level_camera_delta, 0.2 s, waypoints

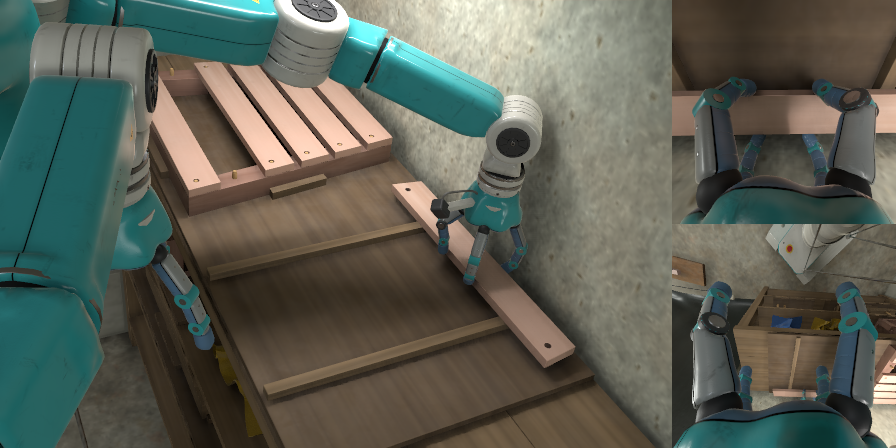R -135 447 444, 0 100 0, 28 0 96, 126, tips 0 -73 123, 72 0 123, 0 72 123, -72 0 123. L 266 668 825, -2 100 1, -94 -2 34, 76, tips 0 47 124, 46 0 123, 0 -42 123, -42 0 123. Base. Camera 1508, 6 60 79, 100 -9 0

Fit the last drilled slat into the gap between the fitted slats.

R500500500500500500500 L500499500500500500481t500480496i465500490m500532490r532500490 B500500500
